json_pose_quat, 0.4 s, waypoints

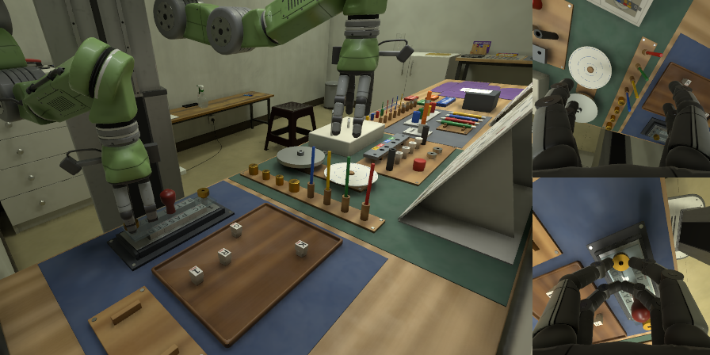R 369 -56 863, 0 0 -100, -99 11 0, 18, tips 18 -17 147, 18 17 146, -18 6 142, -18 -6 142. L 466 364 995, 0 0 -100, 57 -82 0, 126, tips 18 74 147, 18 -74 147, -18 -74 147, -18 74 147. Base. Camera 883 -100 1172, -76 46 -45, 53 85 -3
{"right": {"position": [0.369, -0.056, 0.863], "rotation": [0.002, 0.667, -0.745, -0.001], "gripper": 0.018, "thumb": [0.018, -0.017, 0.147], "index": [0.018, 0.017, 0.146], "middle": [-0.018, 0.006, 0.142], "ring": [-0.018, -0.006, 0.142]}, "left": {"position": [0.466, 0.364, 0.995], "rotation": [0.001, -0.954, -0.301, 0.000], "gripper": 0.126, "thumb": [0.018, 0.074, 0.147], "index": [0.018, -0.074, 0.147], "middle": [-0.018, -0.074, 0.147], "ring": [-0.018, 0.074, 0.147]}, "base": [0.000, 0.000, 0.000]}

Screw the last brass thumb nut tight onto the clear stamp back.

{"right": {"position": [0.382, -0.065, 0.863], "rotation": [0.002, 0.249, -0.969, 0.002], "gripper": 0.003, "thumb": [0.018, -0.004, 0.141], "index": [0.018, -0.001, 0.139], "middle": [-0.018, 0.002, 0.140], "ring": [-0.018, 0.000, 0.140]}, "left": {"position": [0.466, 0.364, 0.996]}}
